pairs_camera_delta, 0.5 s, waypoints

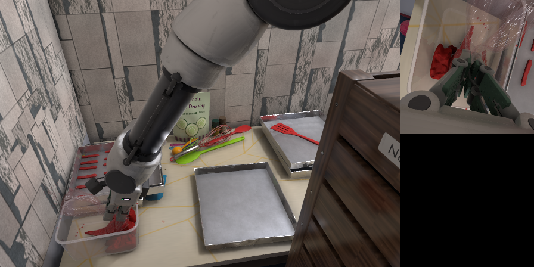R -208 195 682, -38 72 58, -18 -67 72, 2. Camera 624, -2 -83 -56

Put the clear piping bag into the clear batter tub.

position x=+5 y=+2 z=+3 rotation rx=+0.1 ry=+0.2 rz=+0.0 grip=+50
